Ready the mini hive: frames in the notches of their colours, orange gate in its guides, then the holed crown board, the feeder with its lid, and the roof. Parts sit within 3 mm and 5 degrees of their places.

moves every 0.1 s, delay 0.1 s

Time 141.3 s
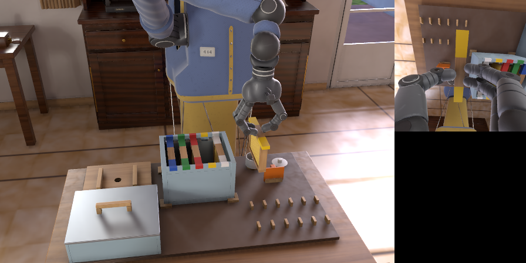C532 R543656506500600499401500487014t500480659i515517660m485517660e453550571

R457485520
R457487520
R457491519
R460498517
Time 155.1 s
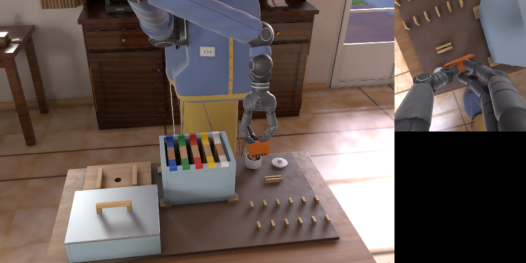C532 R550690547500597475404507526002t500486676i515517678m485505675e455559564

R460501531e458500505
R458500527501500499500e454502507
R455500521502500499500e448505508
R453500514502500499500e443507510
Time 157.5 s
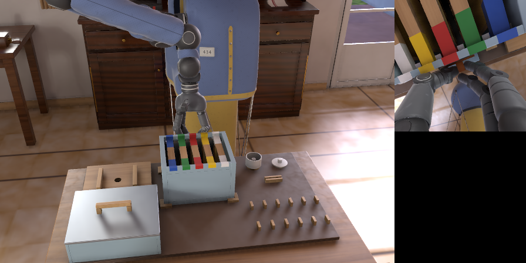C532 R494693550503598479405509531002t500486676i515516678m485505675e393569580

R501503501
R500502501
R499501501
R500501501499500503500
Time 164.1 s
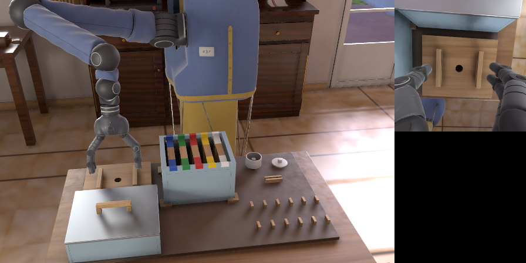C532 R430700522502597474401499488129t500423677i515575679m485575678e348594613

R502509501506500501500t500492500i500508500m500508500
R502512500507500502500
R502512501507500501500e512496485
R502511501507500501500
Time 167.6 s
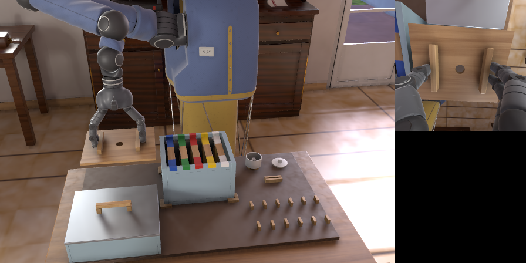C532 R437671523500599489401499488128t500424677i515574679m485574678e360575608

R548485506e529478484
R551500506e527489478
R550509506e526494476
R547511506e525497477
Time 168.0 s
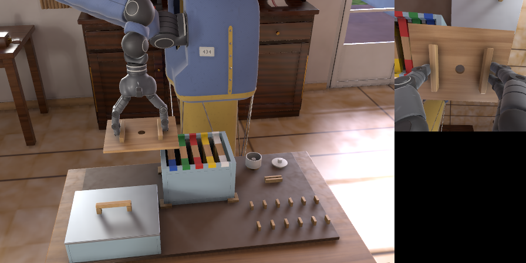C532 R454664525499599489401498488128t500424677i515574679m485574678e373563601

R542510506e523499480
R532507505e516501485
R521503504e509502490
R510501503e502503495
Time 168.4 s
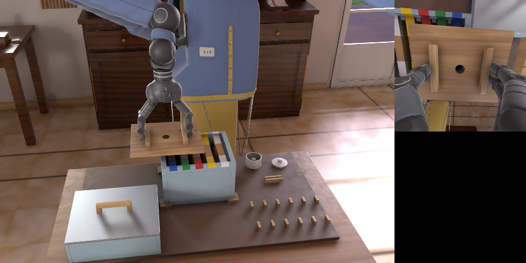C532 R475669527499599489401498488128t500424677i515574679m485574678e385560592

Re498503499
hold
R501497501500500499500
R503497500
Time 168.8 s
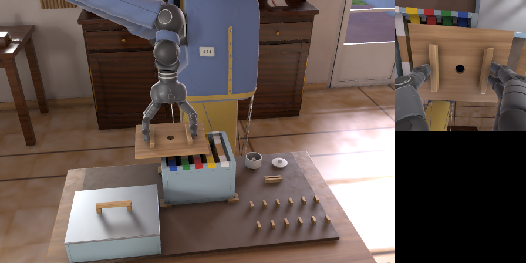C532 R477670527500599489401498488128t500424677i515574679m485574678e386560591

R510498498
R520498495501499501500
R532497491501499502500
R539497489501500502500e540492479
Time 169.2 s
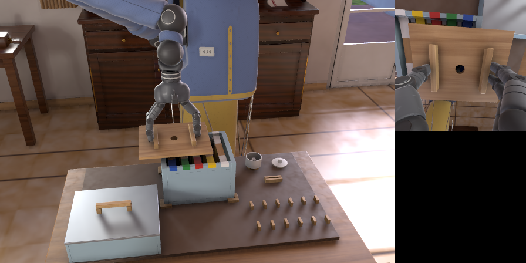C532 R481670526500600490401499487128t500424677i515574679m485574678e390560588

R536498490501500502500
R529498493501500501500
R516502497
R505506499
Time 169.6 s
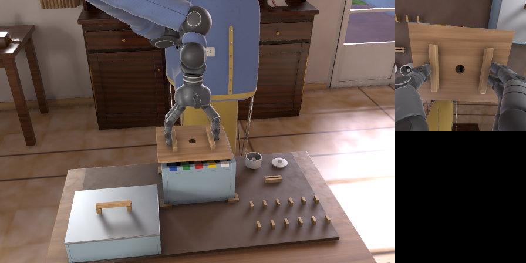C532 R496670521497600493401496487128t500424677i515574679m485574678e407557580

hold
R501499501
R504498500
R505498499
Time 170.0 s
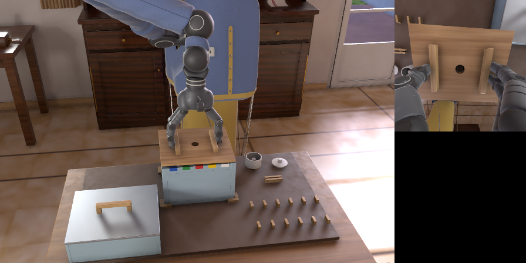C532 R498672520498600492401497487128t500424677i515574679m485574678e408558578

R503499499
R502500501499500499500
R501501502498500498500
R500502502
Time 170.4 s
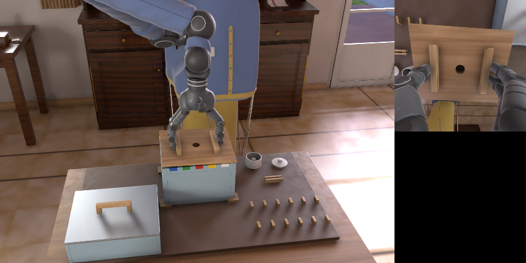C532 R498673519498600492401497487128t500424678i515575679m485575678e408558578

R500502502499500499500
R500500502499500499500
R500499502499500499500
R500500502499500499500
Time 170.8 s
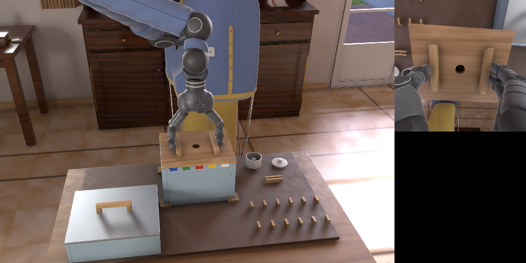C532 R498674520500599490401499487128t500424678i515575679m485575678e405560578

hold
hold
hold
Rt500511501i500490501m500490501
R500497502t500499500i500500501m500500501
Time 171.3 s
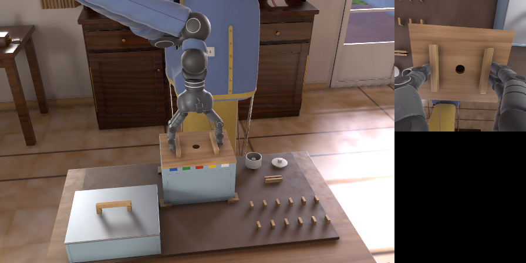C532 R498675520501599489401499487128t500424677i515575679m485575678e404560579

Rt500499500i500502500m500502500
R501497501t500498500i500503500m500503500
Rt500497501i500504500m500503500
Rt500495500i500505500m500505500
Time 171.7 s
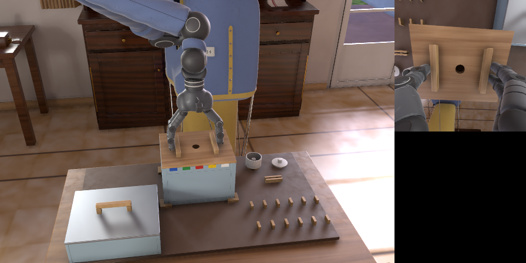C532 R498674520501599489401499487133t500421677i515577679m485577678e404560579

hold
hold
hold
hold
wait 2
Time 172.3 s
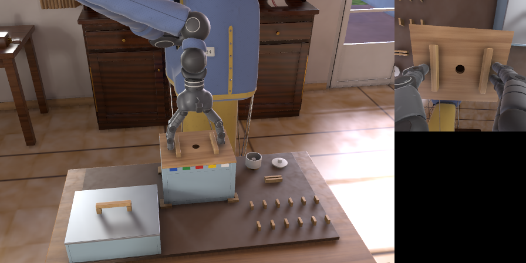C532 R498674520501599489401499487143t500416677i515582679m485582678e404560579

R501490501
R502481502
R506475505498500500500e502488508
R513474508495500500500e503486509
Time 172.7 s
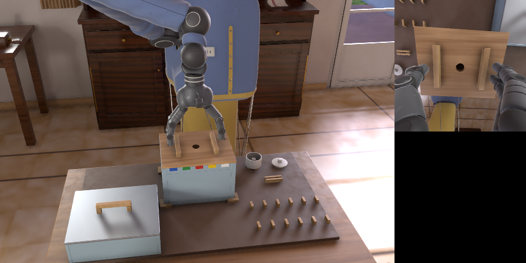C532 R498669520501599489401499488143t500416677i515582679m485582678e404559580

R527480515490500499500e506487506
R539490522486500498500t500504500i500497500m500496500e513489502
R546498526488500498500t500512500i500490500m500488500e524490496
R548502526492500498500i500490500e532492491
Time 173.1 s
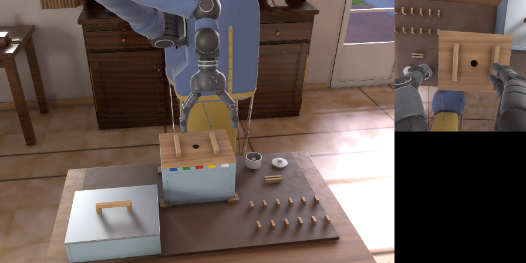C532 R511663527502596473401499488138t500419677i515580679m485580678e408552583

R548504525496499499500t500509499i500490499m500489499e537494489
R547504525t500505499i500490499m500489499e540495489
R546504524500500499500t500504500i500490500m500488500e541497489
R545507523t500505500i500488500m500487500e541499489
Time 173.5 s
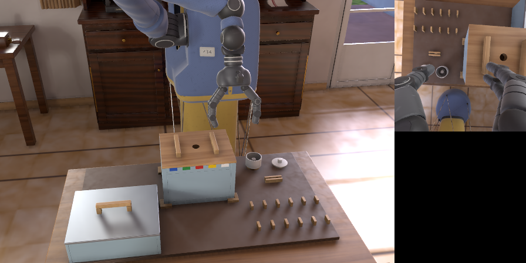C532 R532665537503595468401499487112t500430676i515566678m485564677e426547579

R538519520t500507500i500488500m500494501
R530532516t500509500i500496500m500494500
R519537510502500500500t500509500i500495500
R510536506t500509500m500497500
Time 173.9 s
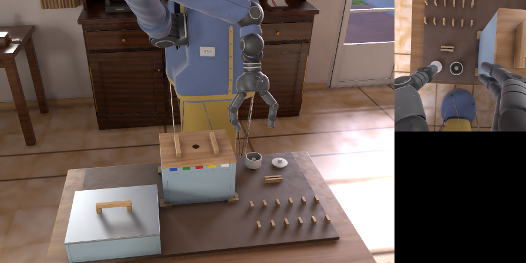C532 R548675545503595468401499488094t500439677i515556678m485555678e444549573

R505530504t500501500i500494500m500496500e509518486
R503525503501499499500t500499500i500499500m500499500e506515489
R502520502t500499500i500499500m500499500
R501518502500500500500t500509500i500494500m500493500
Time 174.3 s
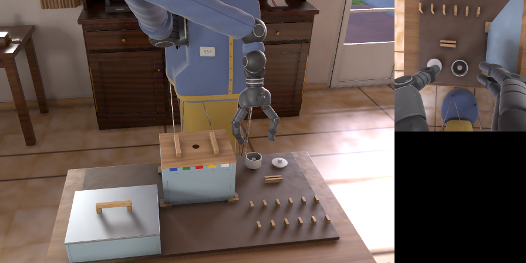C532 R550689546504595470401500487087t500442677i515552678m485552678e450556566

R501515501t500503500i500501500m500501500
R501512501t500505500i500498500m500498500
R501509501t500499500i500504500m500504500
R501506501t500499500
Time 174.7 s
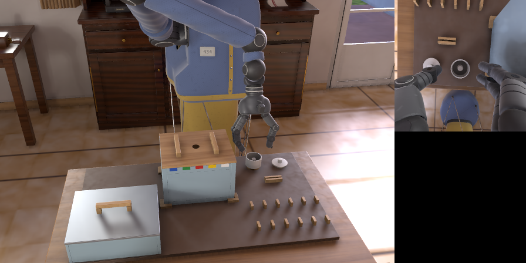C532 R550696546504595470401500487080t500447677i515550678m485550678e453561563

hold
R500500501i500501500
hold
hold
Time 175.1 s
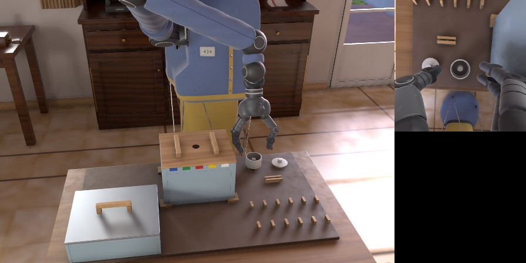C532 R550697546504595470401500487083t500446677i515552678m485552678e453562562

R501506501t500504500i500496500m500496500
R500514501t500505500i500495500m500495500
R500518500t500505500m500495500
R500518500t500502500i500498500m500498500
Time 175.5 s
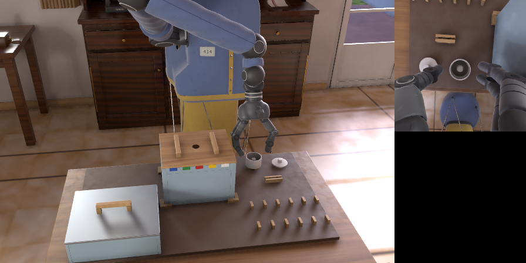C532 R550700546504595470401500487078t500449677i515550678m485550678e453565561

R500516501t500506500i500496500m500496500e503511494
R501511502t500502500i500498500m500498500e502508496
R501504502t500500499i500499500m500499500e500505498
Rt500498500e499503499
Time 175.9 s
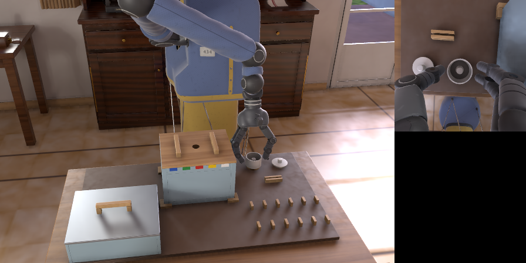C532 R550708546504595470401500487070t500454677i515546678m485546678e455569559

hold
R501499501t500504500i500496500m500496500
Rt500512500i500488500m500488500
Rt500512500i500488500m500488500
Rt500512500i500488500m500488500
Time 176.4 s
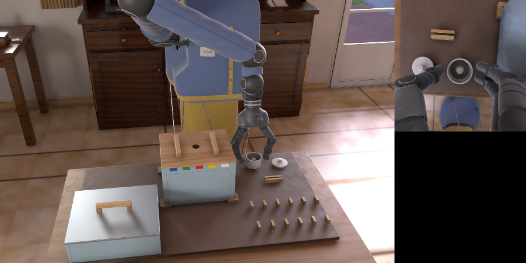C532 R549708546504595470401500487063t500456677i515543678m485542678e455569559

Rt500499500i500488500m500488500
Rt500503499i500498499m500499499
Rt500508497i500498498m500497498
Rt500514497i500498498m500498498
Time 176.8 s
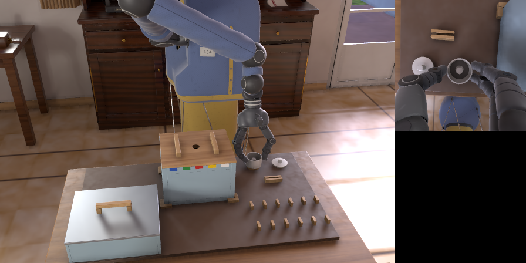C532 R549708546504595470401500487051t500459677i515533679m485533679e455569559

Ri500495499m500495499
Ri500493499m500493499
Rt500509498
Ri500492498
hold
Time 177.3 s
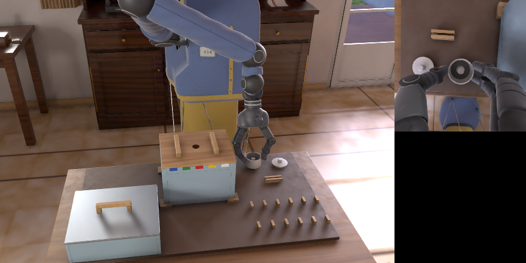C532 R550708546504595470401500487049t500464676i515535678m485535678e455569558

R500498501
R500491500
R500482500
R500473501
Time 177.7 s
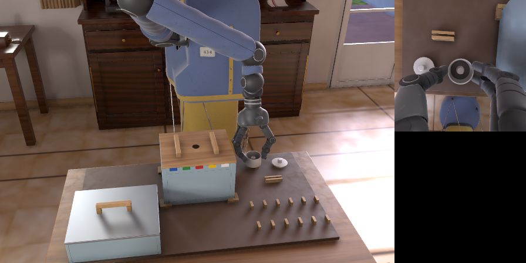C532 R549706545504595470401500487049t500463676i515535678m485535678e455569559

R500466501e490481511
R497457499e484476515
R493452497e478475518
R487451494e473477519
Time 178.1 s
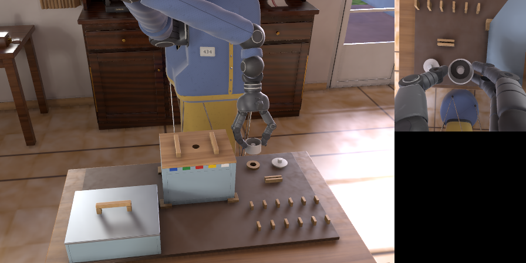C532 R548689545504595470401500487049t500463676i515535678m485535678e450559565

R482452491e468479520
R476457488e465484519
R470462485e461489518
R464468481e458493517
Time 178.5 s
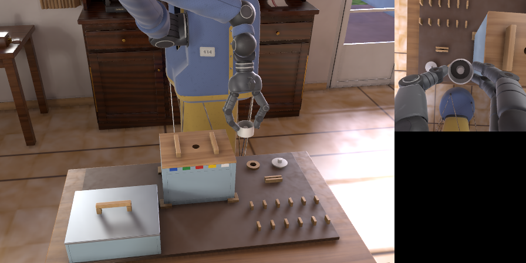C532 R538670540504595470401500487049t500463676i515535678m485535678e436550574

R460475480e457498515
R458482480e458503513
R456486478e459506513
R456491477e461509512
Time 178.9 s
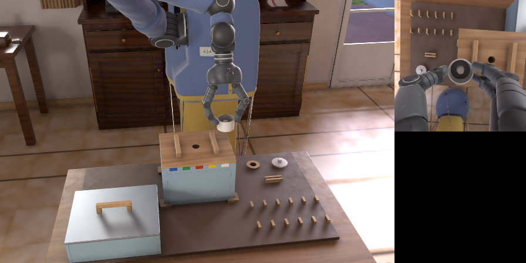C532 R520660531504595470401500487049t500463676i515535678m485535678e417548582

R457496478e463512510
R461506481e469515506
R469515486e476517501
R483518492e486515496
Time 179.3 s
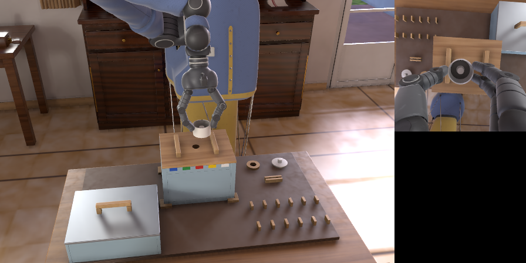C532 R501661522504595470401501487049t500463676i515535678m485535678e401553587

R494516497e494511495
R500509501
hold
hold
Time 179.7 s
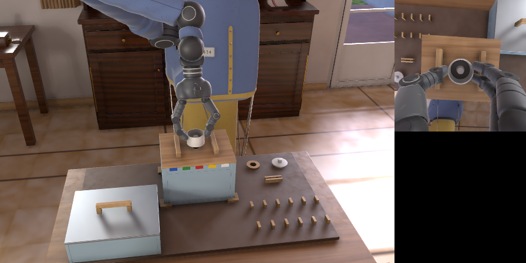C532 R498667520504595470401500487049t500463676i515535678m485535678e398557585

hold
hold
R501501501501500501500
R502503501502500502500
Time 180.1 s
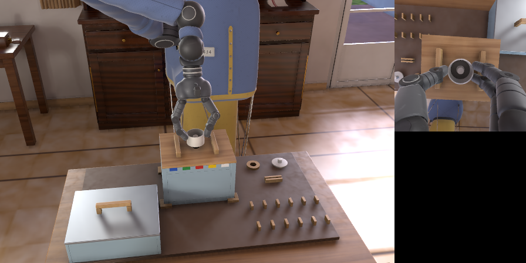C532 R498667520504595470401500487049t500463676i515535678m485535678e398557586

R502504501501500502500
R501503501
R500503501
R500503501
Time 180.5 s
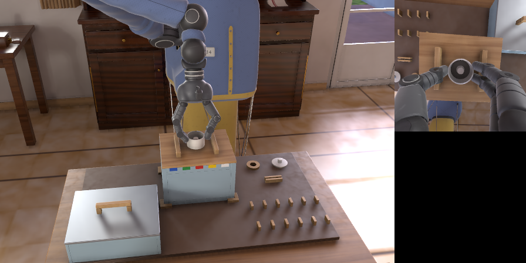C532 R498669520502596472401498487049t500463676i515535678m485535678e400557584

R501503501
R501502502
R501502502
R501501501
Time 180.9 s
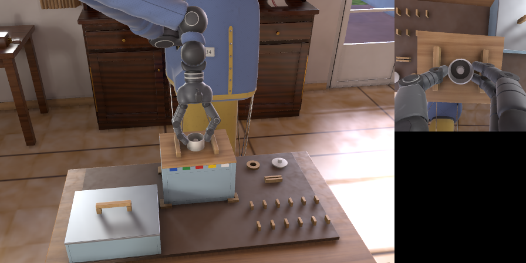C532 R498671520502596472401498487049t500463676i515535678m485535678e400558583

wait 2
Rt500505499i500496499m500496499
Rt500501500i500499500m500499500
Rt500499500i500501500m500501500
Rt500497500i500503500m500503500
Rt500496500i500504500m500504500
Rt500495500i500506500m500506500
hold
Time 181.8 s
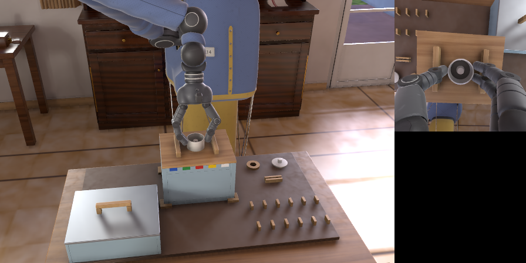C532 R498672520502596472401498487055t500460676i515538678m485538678e400558583

Rm500503500
hold
hold
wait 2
R501490501
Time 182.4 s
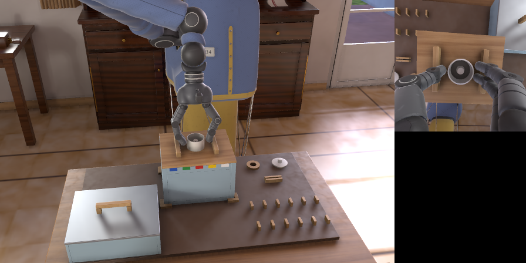C532 R498672520502596472401498487063t500457676i515542678m485542678e400558583

R501481502
R503475503
R509474504e505488506
R524482510e518486500
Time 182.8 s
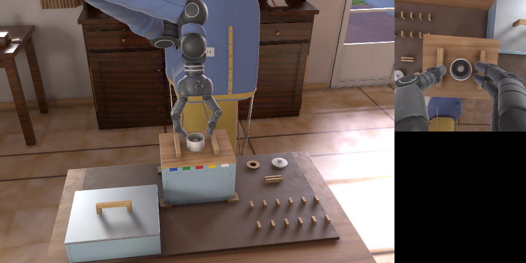C532 R499664521502596471401498487063t500457676i515542678m485542678e400556585

R539491516t500504500i500496500m500496500e529489492
R547502520499500500500t500511500i500488500m500488500e534494486
R549510521498500499500t500511500e536498484
R547515521t500511500i500488500m500488500e538501483
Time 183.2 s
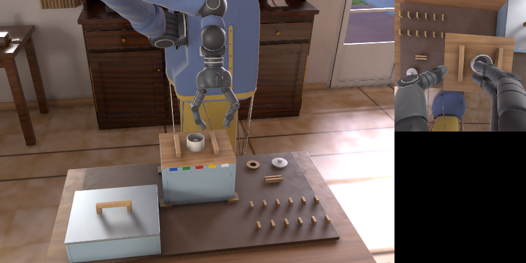C532 R516662527502596470401498488050t500463676i515536678m485536678e412550583

R546517520499500499500t500511500i500488500m500488500e540503483
R546519520t500501500i500499500m500499500e542504483
R547520520t500505499i500496499m500496499e543507482
R546521520500499499500t500501500i500499500m500499500e544509483
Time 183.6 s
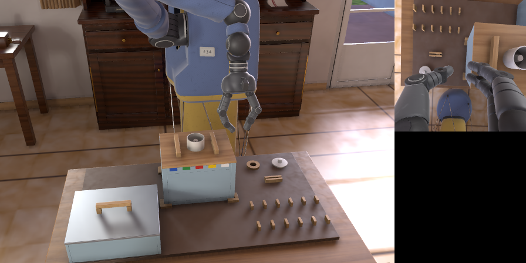C532 R536670536502595469401498488032t500472676i515526678m485526678e431549575

R545522519t500504499i500496499m500496499e544510485
R544524519502500499500t500506499i500494499m500494499e544513485
R543525519504500500500t500499500i500501500m500501500
R542527517508500500500t500502500i500499500m500499500
